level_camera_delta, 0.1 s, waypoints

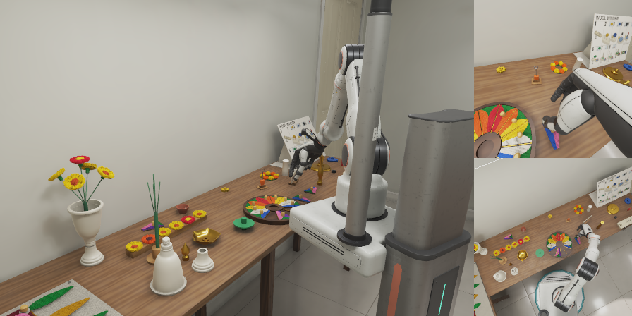R 282 566 1616, -37 91 -17, -18 11 98, 27, tips 21 33 177, 21 101 178, 9 61 105, -14 57 94, -30 56 85. Base. Camera 681, 0 29 96, 100 -1 0

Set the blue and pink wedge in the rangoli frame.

R520509501502475506500t500499500i500500500m500501500r500500500l500500500 B500500500
